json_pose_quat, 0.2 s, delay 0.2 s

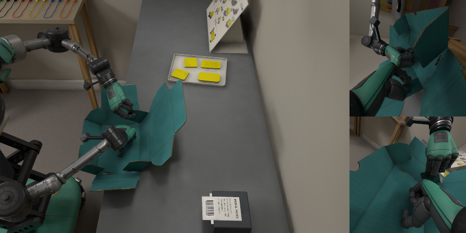R 555 6 -1, 0 4 -100, 1 100 4, 6, tips 16 18 106, 20 35 72, 6 44 74, -10 40 66, -21 39 59. L 584 113 63, 66 1 -75, -3 100 -1, 0, tips 11 -40 123, 24 -52 125, 8 -51 124, -10 -43 56, -22 -42 51. Base. Camera 786 -731 973, -3 68 -73, 100 3 -1
{"right": {"position": [0.555, 0.006, -0.001], "rotation": [0.002, -0.006, -1.000, -0.022], "gripper": 0.006, "thumb": [0.016, 0.018, 0.106], "index": [0.020, 0.035, 0.072], "middle": [0.006, 0.044, 0.074], "ring": [-0.010, 0.040, 0.066], "little": [-0.021, 0.039, 0.059]}, "left": {"position": [0.584, 0.113, 0.063], "rotation": [0.352, -0.018, 0.936, 0.000], "gripper": 0.000, "thumb": [0.011, -0.040, 0.123], "index": [0.024, -0.052, 0.125], "middle": [0.008, -0.051, 0.124], "ring": [-0.010, -0.043, 0.056], "little": [-0.022, -0.042, 0.051]}, "base": [0.000, 0.000, 0.000]}

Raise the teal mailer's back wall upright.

{"right": {"position": [0.557, 0.005, -0.013], "rotation": [0.008, -0.005, -1.000, -0.027], "gripper": 0.009, "thumb": [0.016, 0.015, 0.107], "ring": [-0.010, 0.040, 0.067], "little": [-0.021, 0.039, 0.060]}, "left": {"position": [0.572, 0.113, 0.037], "rotation": [0.273, -0.015, 0.962, 0.002], "thumb": [0.018, -0.067, 0.111], "index": [0.020, -0.037, 0.118], "middle": [0.006, -0.040, 0.117], "ring": [-0.010, -0.044, 0.056]}}
